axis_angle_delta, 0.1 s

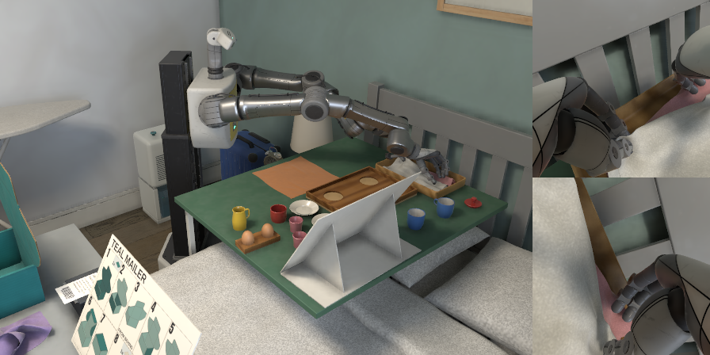R 950 -295 34, 50 -27 -82, 69 70 18, 33, tips 14 26 135, 25 76 136, 6 74 136, -12 76 131. L 839 -166 49, 26 -30 -92, -91 -39 -13, 0, tips 19 -52 131, 22 -65 136, 6 -58 134, -11 -56 132. Base. Camera 449 -2114 978, -8 88 -47, 100 8 -1

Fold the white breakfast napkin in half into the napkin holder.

right position: -0.3 -0.3 0.0; rotation: 0.91 0.41 -0.08 0.1; gripper: 3.5; thumb: -0.1 -0.1 0.0; index: 0.0 0.0 0.0; middle: 0.0 0.3 0.0; ring: 0.0 0.1 0.0
left position: 0.0 0.0 0.0; thumb: 0.3 -2.8 -1.6; index: -0.1 2.5 -1.1; middle: 0.0 0.9 -0.5; ring: 0.0 -0.1 0.0
base: 0.0 0.0 0.0
